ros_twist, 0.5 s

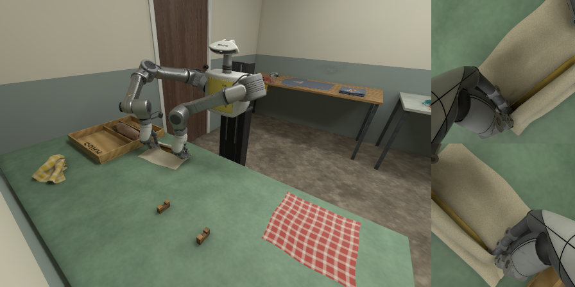R 629 -70 856, -61 -19 -77, 73 22 -64, 0, tips 19 51 131, 27 61 136, 6 60 135, -12 54 132. L 597 132 857, -65 -4 -76, -76 -5 65, 0, tips 17 -43 135, 24 -57 135, 5 -53 136, -11 -52 132. Base. Camera 1196 766 1410, -70 -52 -50, -61 79 3

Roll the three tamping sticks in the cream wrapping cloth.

right_twist: {linear: {x: 0.000, y: 0.000, z: 0.000}, angular: {x: 0.00, y: 0.00, z: 0.00}}
right_gripper: {position: 0.006}
right_thumb: {thumb_x: -0.009, thumb_y: -0.068, thumb_z: 0.028}
right_index: {index_x: 0.005, index_y: 0.034, index_z: 0.013}
right_middle: {middle_x: 0.001, middle_y: 0.022, middle_z: 0.011}
right_ring: {ring_x: 0.000, ring_y: 0.013, ring_z: 0.000}
left_twist: {linear: {x: 0.002, y: 0.000, z: 0.000}, angular: {x: 0.00, y: 0.00, z: 0.00}}
left_gripper: {position: 0.005}
left_thumb: {thumb_x: -0.007, thumb_y: 0.069, thumb_z: 0.030}
left_index: {index_x: 0.005, index_y: -0.036, index_z: 0.015}
left_middle: {middle_x: 0.001, middle_y: -0.039, middle_z: 0.010}
left_ring: {ring_x: 0.000, ring_y: -0.020, ring_z: 0.000}
cmd_vel: {linear: {x: 0.000, y: 0.000}, angular: {z: 0.000}}
